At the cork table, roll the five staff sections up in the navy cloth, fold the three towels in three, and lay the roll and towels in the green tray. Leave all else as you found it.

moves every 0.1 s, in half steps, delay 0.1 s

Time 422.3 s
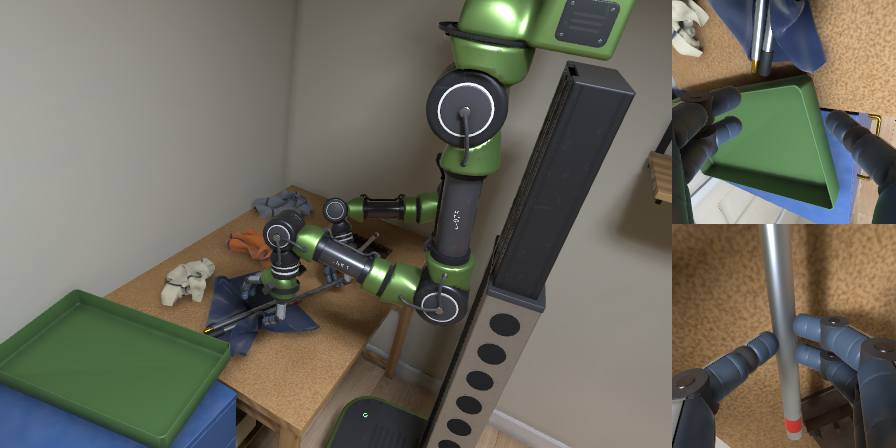C531 R526716520493599508440490579009t500488644i512514646m488514646e602637525 L474685450459588525562547438059t500539645i512462647m488462647e567637419

hold
hold
hold
R503500500
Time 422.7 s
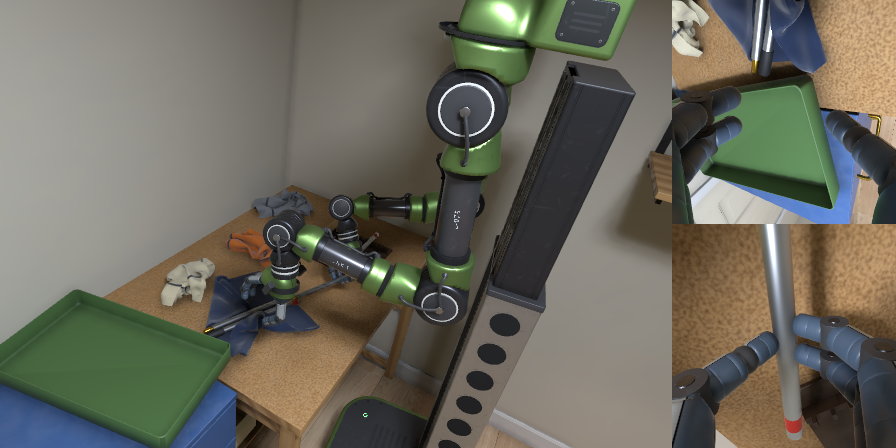C531 R528715522492599509439488578009t500488644i512514646m488514646e606637525 L474685450459588525563547438059t500539645i512462647m488462647e567637419

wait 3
R504496507500498500500
R506494517501496501500
R510492532501492501500
R516490549503488503500
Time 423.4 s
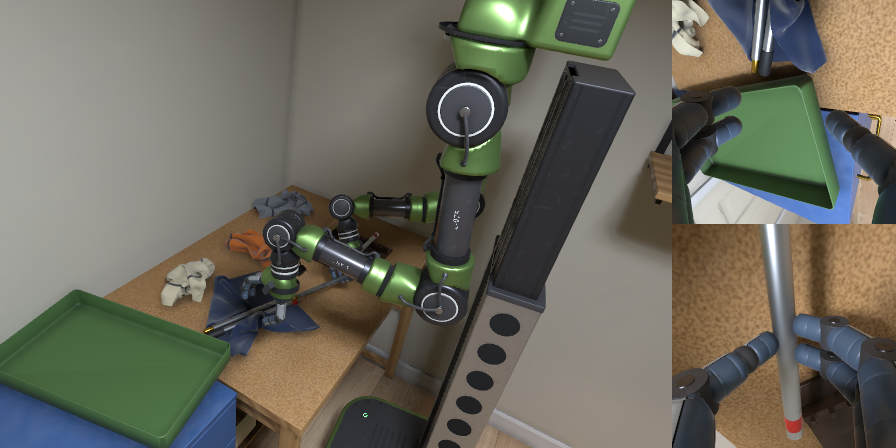C531 R529714523492599509438488578009t500488644i512514646m488514646e606637525 L474685450459588525562547438059t500539645i512462647m488462647e567637419

R519488566503484503500
R522486578504482504500
R522488583506482506500
R524490583507482507500
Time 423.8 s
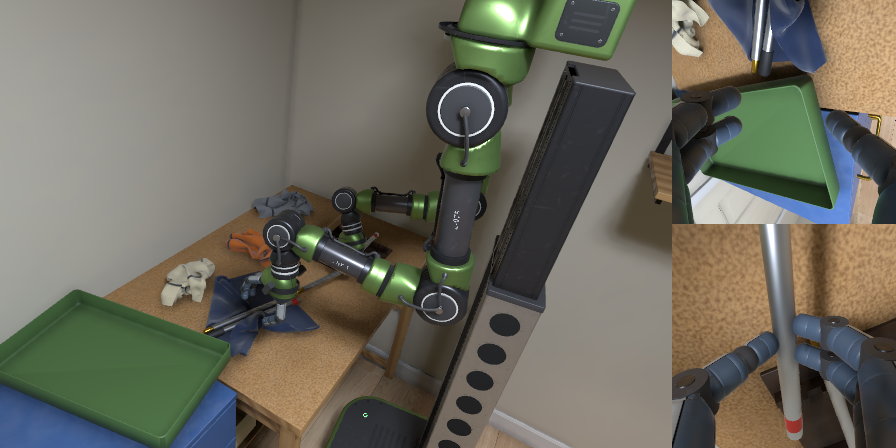C531 R532712535489599510431485571009t500488644i512514646m488514646e608637523 L474685450459588525562547438059t500539645i512462647m488462647e567637420

R523492585507482507500
R523494585509480508500
R523496585509482506500
R523496588507484504500
